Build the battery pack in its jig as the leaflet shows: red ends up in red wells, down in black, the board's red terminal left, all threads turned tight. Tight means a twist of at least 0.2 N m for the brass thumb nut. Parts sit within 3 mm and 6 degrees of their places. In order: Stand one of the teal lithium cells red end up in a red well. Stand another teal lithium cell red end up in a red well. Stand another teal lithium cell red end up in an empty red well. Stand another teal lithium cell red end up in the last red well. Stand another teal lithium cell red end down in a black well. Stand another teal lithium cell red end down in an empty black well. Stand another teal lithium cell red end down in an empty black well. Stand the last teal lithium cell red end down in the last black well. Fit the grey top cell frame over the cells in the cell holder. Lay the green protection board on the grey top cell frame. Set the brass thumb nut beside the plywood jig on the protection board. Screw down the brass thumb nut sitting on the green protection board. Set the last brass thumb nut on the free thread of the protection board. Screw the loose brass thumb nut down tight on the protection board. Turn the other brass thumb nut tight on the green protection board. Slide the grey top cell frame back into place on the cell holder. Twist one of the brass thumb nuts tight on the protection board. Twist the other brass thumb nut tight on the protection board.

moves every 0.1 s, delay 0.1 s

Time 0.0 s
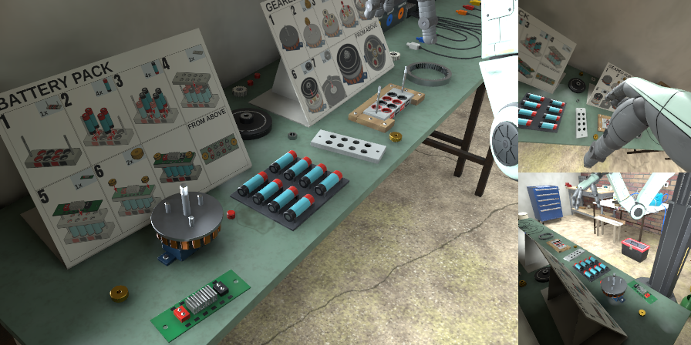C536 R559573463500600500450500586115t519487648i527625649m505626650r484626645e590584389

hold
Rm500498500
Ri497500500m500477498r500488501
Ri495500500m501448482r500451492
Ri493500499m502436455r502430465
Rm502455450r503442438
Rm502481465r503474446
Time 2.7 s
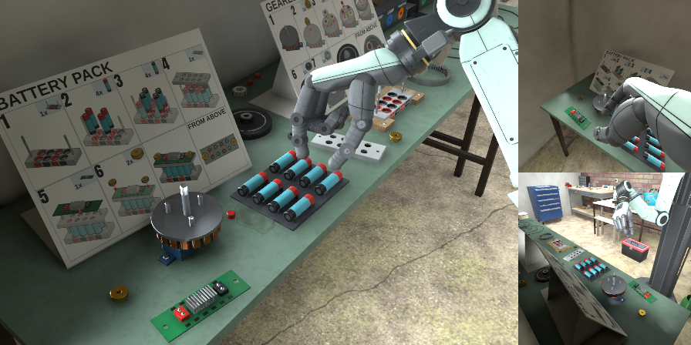C536 R520598398473587459410493544015t520531648i521578650m508553590r487548580e598597348

R476517464485490506500t499501501m500500501r500500501
R475517464485490505500t499498501i499504501
R475518465485490504500t501512497i502489497m500500498r500500498
R475517465484490503500t500501500i500502500m500500499r500499500
R475517465484490502500m500500501r500500501
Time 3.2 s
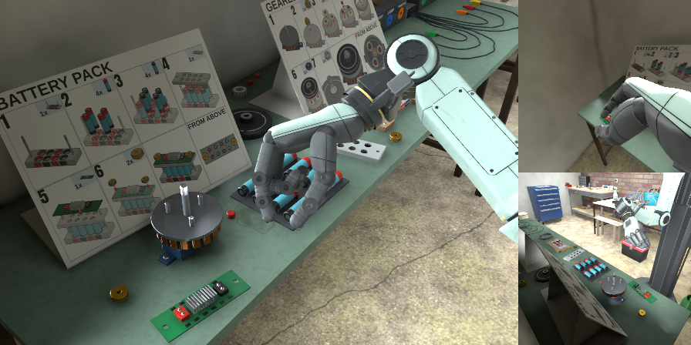C536 R507607376478569431404496526003t520539647i522570648m508552588r487549579e598597345

R477516468486491501500m500500501r500500501
R479514472488492500500
R483511478491494499500
R488508484494496499500
R493504490496498500500
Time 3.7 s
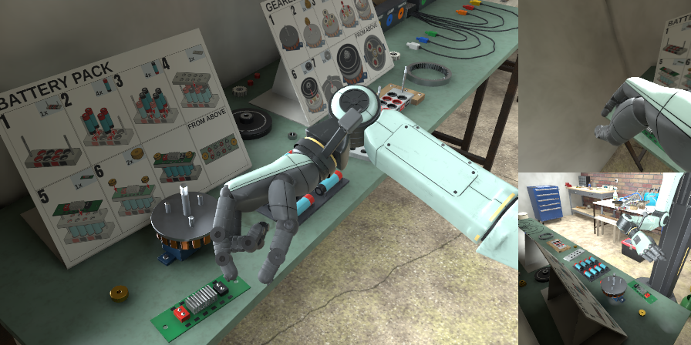C536 R497613360491552415401500511012t519534649i521577650m508552590r487548580e594597348

hold
R500500500500500500500
hold
hold
B500500497
B500500491
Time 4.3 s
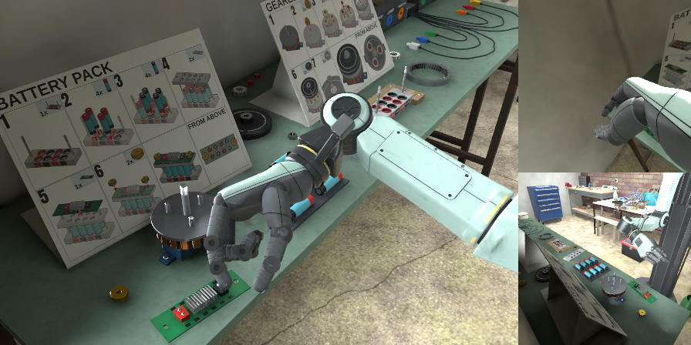C536 R496614358492550414400500510012t519534649i521577650m508552589r487548580e593597348

B500500481
B500500472
R500500501 B500500463
B500500456
R500500501 B500500450
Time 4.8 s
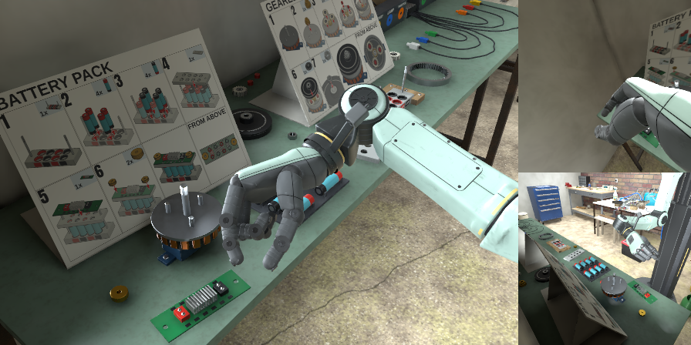C536 R500614370483550415402501520012t519534649i521577650m508552589r487548580e595597350

B500500445
B500500441
B500500438
R501500500 B500500436
B500500437
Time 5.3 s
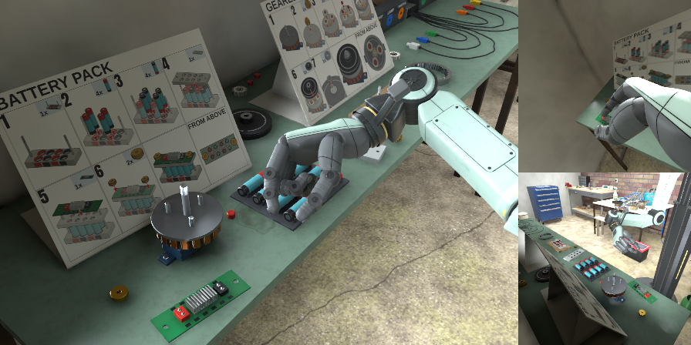C536 R513614394465550421409501541012t519534649i521577650m508552589r487548580e601596353

B500500439
B500500441
B500500445
B500500451
B500500458
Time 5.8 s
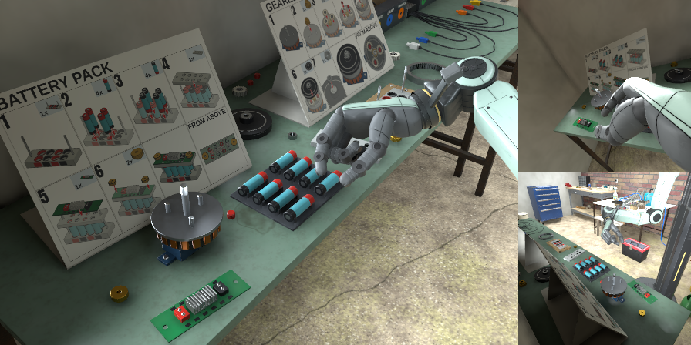C536 R532614414448550431420500561012t519534649i521577650m508552589r487548580e609596355

R499500500 B500500466
B500500474
B500500483
R499500499 B500500491
B504500498
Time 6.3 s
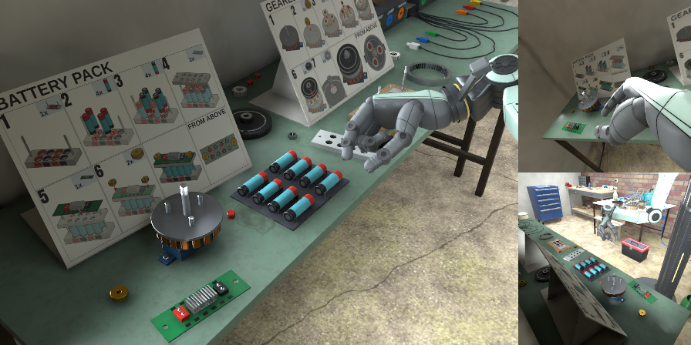C536 R541614422441550437427500569012t519534649i521577650m508552589r487548580e612596355

B514500501
B527500501
B538500500
B546500500
B550500500
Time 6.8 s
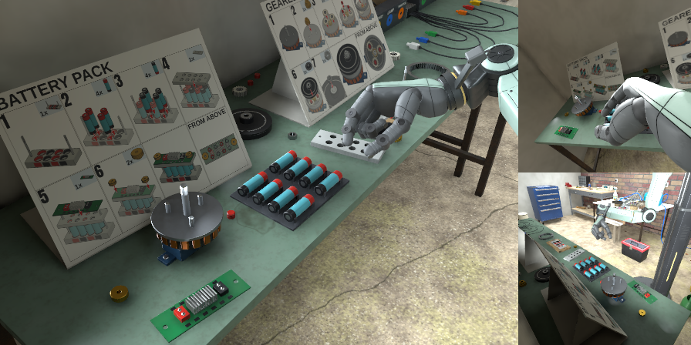C536 R543614435441550437428500569012t519534649i521577650m508552589r487548580e614597365

B552500500
B552500500
B548500500
B540500500
B530500500
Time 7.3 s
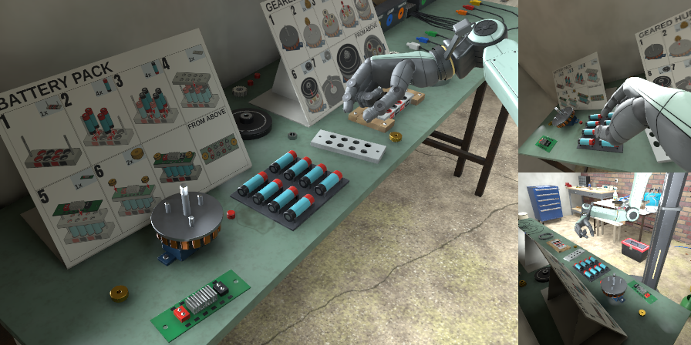C536 R547614463441550437427501569012t519534649i521577650m508552589r487548580e618597393

B519500500
hold
hold
hold
hold
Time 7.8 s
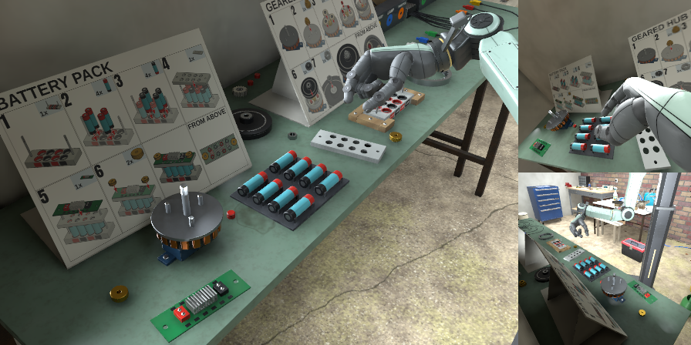C536 R548614469441550437427500569012t519534649i521577650m508552589r487548580e619596402

hold
hold
hold
hold
R495503493501500499500
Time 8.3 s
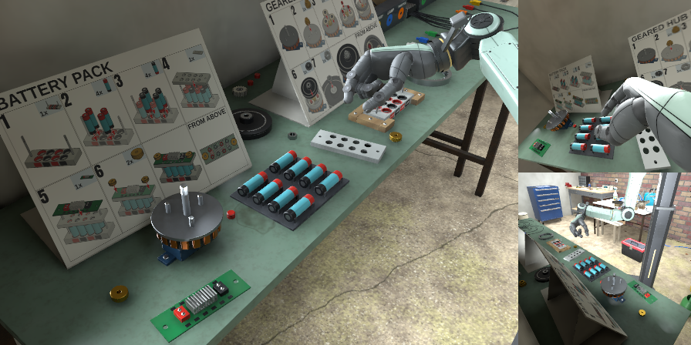C536 R548614469441550437427501569012t519534649i521577650m508552589r487548580e619597402

R489508486503499499500
R482512479504499498500
R478514473505499497500
R475516468507499497500
R473518467508498497500
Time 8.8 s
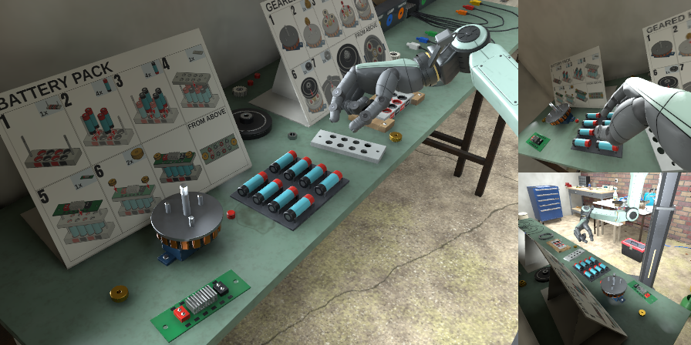C536 R539620459444557440426499567012t519534649i521578650m508552589r487548580e620597394

R473521468508498496500
R476524470508499496500
R481525476507499498500
R486524483505499498500
R491520489504500498500
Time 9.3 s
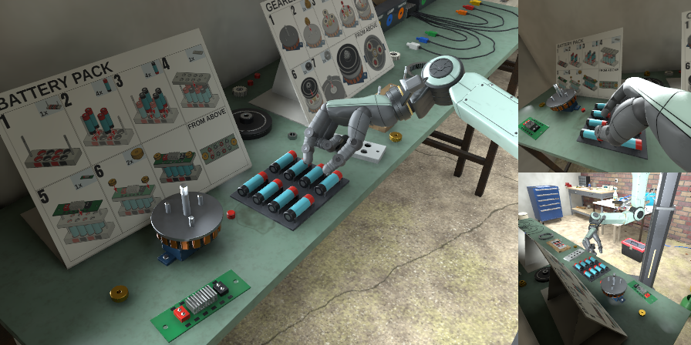C536 R527633443450568447423494564012t519534649i521578650m508552589r487548580e625597384

R494514493
R497508496501500500500
hold
hold
hold
hold
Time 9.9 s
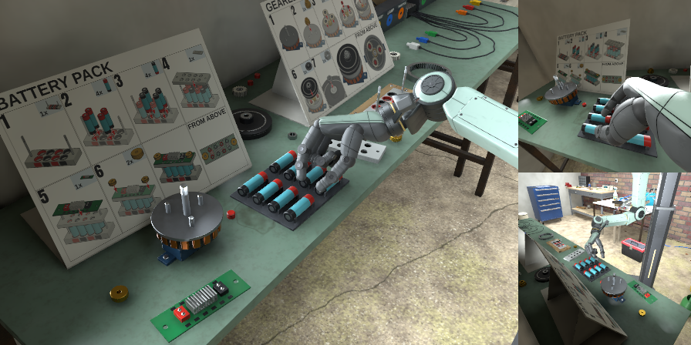C536 R525639441451571449423493564012t519534649i521578650m508552589r487548580e626597383

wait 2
R497508496
R495517492
R494519492
R494516493
R495513494
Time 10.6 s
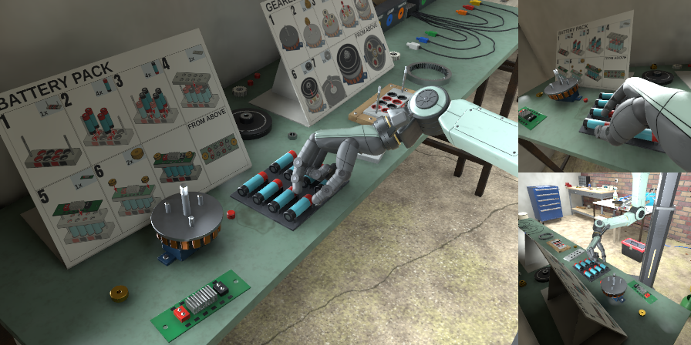C536 R522645438451571449423493563012t519534649i521578650m508552589r487548580e627597383

R496511494
R498507497
hold
Rr500500502
Rr500500503
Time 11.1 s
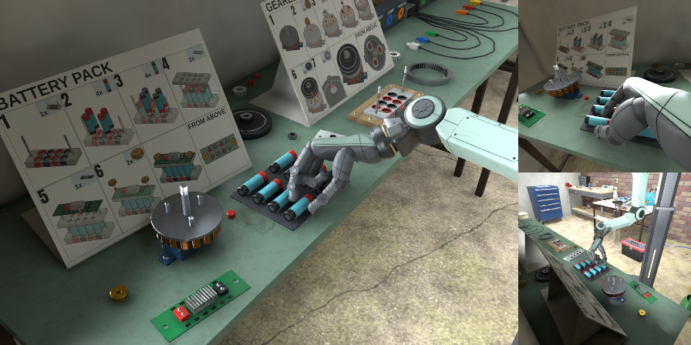C536 R521648436451572450423492564012t519534649i521578650m508552589r487548578e627597383

Rt500502500
Rt500505500i500497500r500501502
hold
Rt500504500
Rt500504500i500497500r500500502
Rt500504500
